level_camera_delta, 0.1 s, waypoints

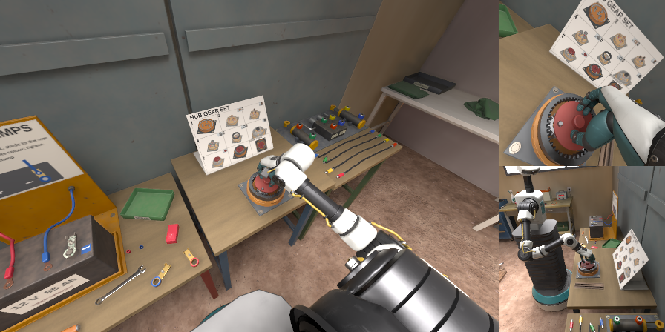R 90 569 474, 0 100 0, -51 0 86, 37, tips 15 20 124, 24 71 125, 6 72 125, -10 40 59, -22 41 53. Base. Camera 648, 3 72 69, 100 -4 0

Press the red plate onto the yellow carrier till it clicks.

R501488500500499500499t500501500i500500499m501500500r500500504l500499504 B500500500
